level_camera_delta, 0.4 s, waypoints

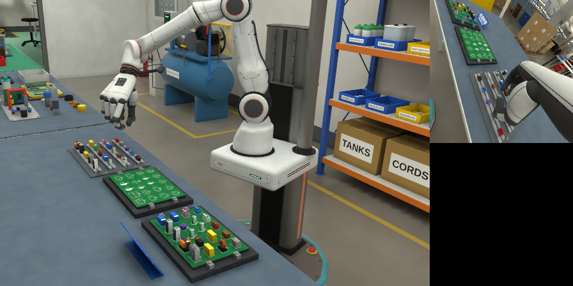R -312 503 1498, -1 100 -2, -30 -2 -95, 12, tips 24 43 155, 25 90 156, 9 62 105, -14 57 94, -30 56 85. Base. Camera 605, 1 35 94, 100 -3 0

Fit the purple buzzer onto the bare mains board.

R500587501500500499500t500500500i500500500m500500499r500500500l500500500 B500500500
